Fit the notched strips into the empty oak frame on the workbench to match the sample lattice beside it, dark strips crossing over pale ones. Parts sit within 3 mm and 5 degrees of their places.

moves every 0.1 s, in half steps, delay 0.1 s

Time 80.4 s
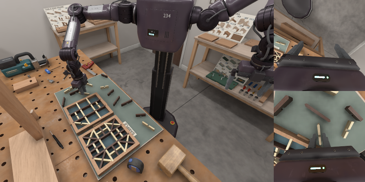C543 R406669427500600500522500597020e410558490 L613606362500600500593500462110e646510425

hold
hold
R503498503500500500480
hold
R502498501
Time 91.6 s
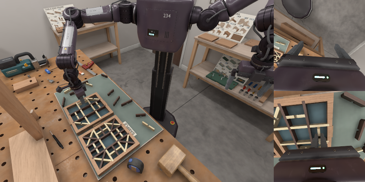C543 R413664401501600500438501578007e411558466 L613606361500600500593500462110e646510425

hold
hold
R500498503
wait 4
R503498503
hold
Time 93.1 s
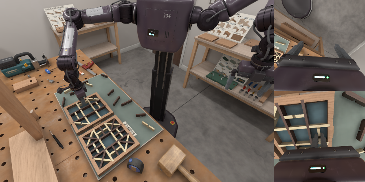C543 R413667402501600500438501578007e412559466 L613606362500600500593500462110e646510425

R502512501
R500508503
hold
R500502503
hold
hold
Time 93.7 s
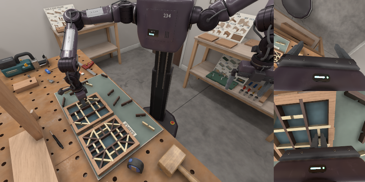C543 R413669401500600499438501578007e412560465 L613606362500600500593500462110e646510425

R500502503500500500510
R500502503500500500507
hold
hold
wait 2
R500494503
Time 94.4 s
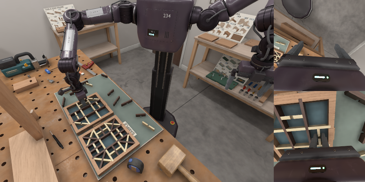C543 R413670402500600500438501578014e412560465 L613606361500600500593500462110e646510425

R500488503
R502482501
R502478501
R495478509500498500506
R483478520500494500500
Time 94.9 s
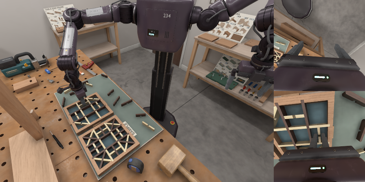C543 R413666402500600499438501578014e411559466 L613606362500600500593500462110e646510425

R467480535500492500500
R454486550500490500500
R445492560500488500500e493488544
R438496565500488500500
R434498567500488500500
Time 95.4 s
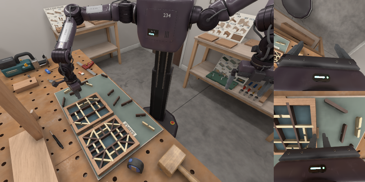C543 R401662413500600499431500572020e410556477 L613605362500600500593500462110e646510425

R434500570500488500500
R435500568500488500500
R438500565500488500500
R444502558502490501500
R455506548502490501500
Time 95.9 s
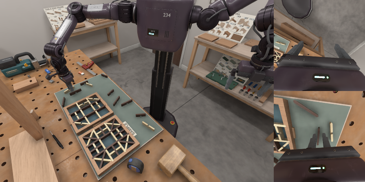C543 R383663431500600499423501564020e410557490 L613606362500600500593500462110e646510424

R468510536500490500500
R479512524500492500500
R488508514
R498502506
hold
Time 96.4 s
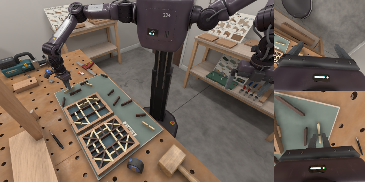C543 R376665438501600500419501558020e410557493 L612606362500600500593500462110e646510424

hold
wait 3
R503498500
hold
R503498500
hold
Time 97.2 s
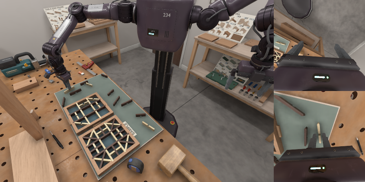C543 R376665438500600500419500559020e410557493 L613606362500600500593500462110e646510424

hold
R502510501500498500500
R502520501
R502520501
R500516500
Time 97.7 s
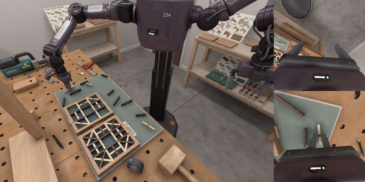C543 R376668438501600500418500558020e410558491 L613606362500600500593500462110e646510424

R502510501
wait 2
R503498503500500500480
hold
R502498501
hold
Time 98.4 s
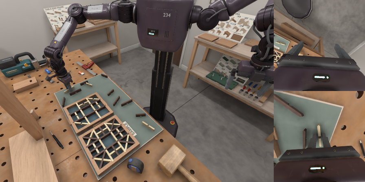C543 R376670438501600500418500558020e410559490 L613606362500600500593500462110e646510424

hold
hold
R502496501
R502486501
R502476501
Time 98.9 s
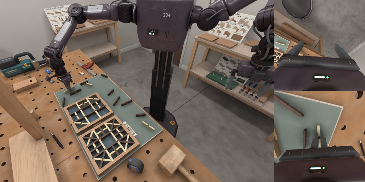C543 R376670438501600500418500558007e410559490 L613606362500600500593500462110e646510424

R502468501
R504464501
R509468487500494500500
R518478470500486500500
R528484447500482500500
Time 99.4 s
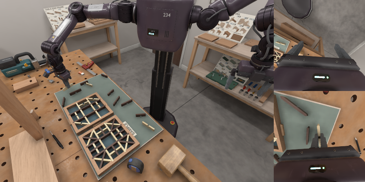C543 R377662436501600500417501555007e410557493 L613606362500600500593500462110e646510424

R534490434500480500500
R540494424500478500500
R544496419500480500500
R544498416499480502500
R544498416499478502500
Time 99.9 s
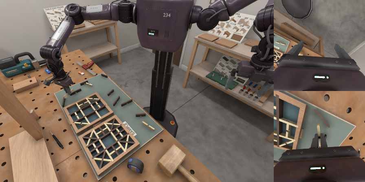C543 R387660416501600500408500538007e410556480 L613606361500600500593500462110e646510424

R544498419500478500500
R543498423500480500500
R535504435499480502500
R526508449497480500500
R518512468498484499500
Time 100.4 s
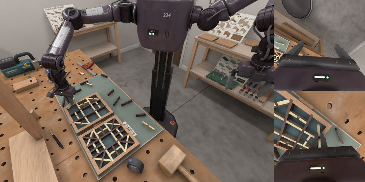C543 R398661395500600500402500518007e413557461 L613606361500600500593500462110e646510424

R511510481500488500500
R507506492
hold
hold
hold
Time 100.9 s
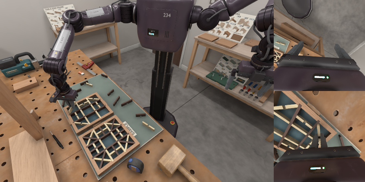C543 R400663391500600500401500511007e415559455 L613606361500600500593500462110e646510425

hold
hold
R497498503
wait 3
R500502503
R500504503
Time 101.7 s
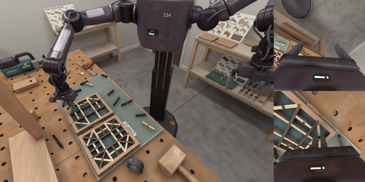C543 R400663391500600500401500511007e415559456 L613606361500600500593500462110e646510425

R500506503
R500506503
R500506503
R502506501
hold
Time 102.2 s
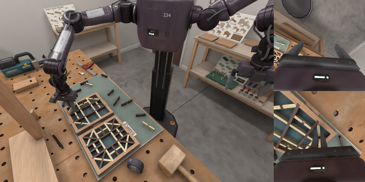C543 R400665391500600500401500512007e415560455 L613606361500600500593500462110e646510425

hold
R500498503
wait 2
R502504501
R502510501
R500512503
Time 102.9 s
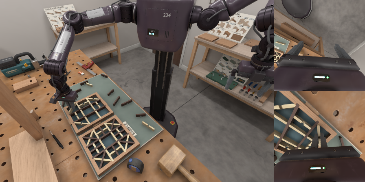C543 R400666391500600500401500512007e415560455 L613606362500600500593500462110e646510425

R500512503
R502512501
R502510501
hold
hold
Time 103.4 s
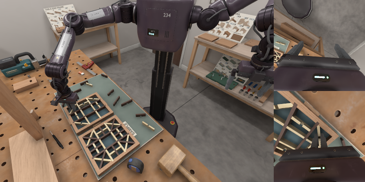C543 R400669391500600500401500511007e416562453 L613606362500600500593500462110e646510424

R500502503498500499510
R500502503498500499507
hold
hold
hold
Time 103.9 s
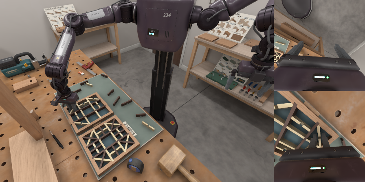C543 R400670391501600500401501511017e416562453 L613606361500600500593500462110e646510424

hold
R502492504
R500486503
R500482503
R502478501
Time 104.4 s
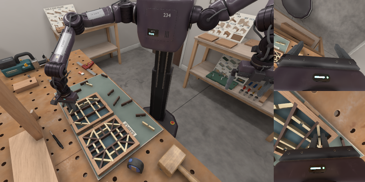C543 R400668391501600499401501511014e416562454 L613606362500600500593500462110e646510425

R493478508500496500506
R483478520500490500500e495482509
R467480535500484500500
R451484547500480500500
R442492558500478500500
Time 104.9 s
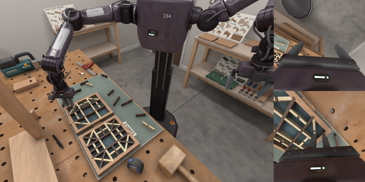C543 R394663396500600500400500502020e414557458 L613606361500600500593500462110e646511425

R439498561500478500500
R441502555500478500500e495508524
R451506547500478500500e494512516
R466510536502482501500
R477512523502486501500
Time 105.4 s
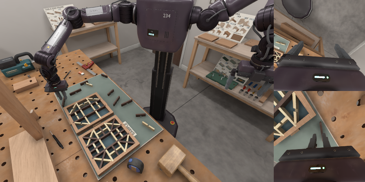C543 R379663410501600500402501482020e411558467 L612606362500600500593500462110e646510425

R488510514500490500500
hold
hold
hold
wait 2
R503498500
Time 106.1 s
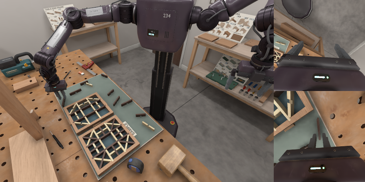C543 R376665412501600500403501476020e411558467 L613606362500600500593500462110e646510425

hold
R504498501
R503498503
hold
R500500503
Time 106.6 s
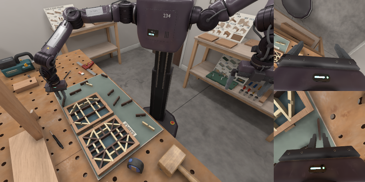C543 R377665412501600500403501476020e411558467 L613606362500600500593500462110e646510425

R502508501
R502518501
R503518503
R503512503
R502506501499500502500
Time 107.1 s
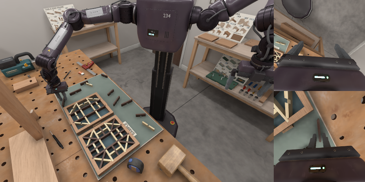C543 R377669412501600500403501476020e411560466 L613606361500600500593500462110e646510425

hold
hold
R502498501500500500480
R502498501
hold
hold
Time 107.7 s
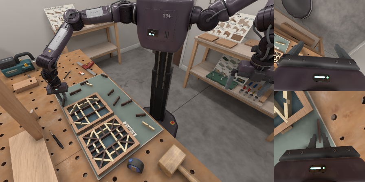C543 R377670412500600500403500476015e412560466 L613606362500600500593500462110e646510425

hold
hold
R502496501
R502486501
R503476503
R502466504
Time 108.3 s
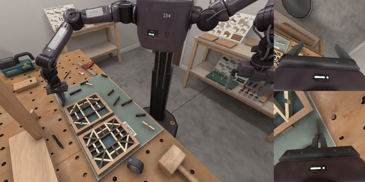C543 R377668412500600500403500476007e411560466 L613606361500600500593500462110e646510425

R503462500
R514468491500504500500
R527478478500508500500
R541484462500512500500
R553490448500514500500
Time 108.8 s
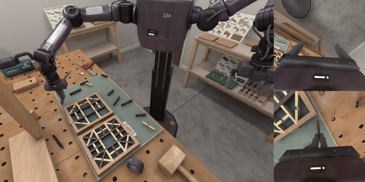C543 R380660408500600499402500480007e411557468 L613606362500600500593500462110e646510425

R563494440500512500500
R568498437500512500500
R569498436500512500500
R569498436500512500500
R569498436500514500500
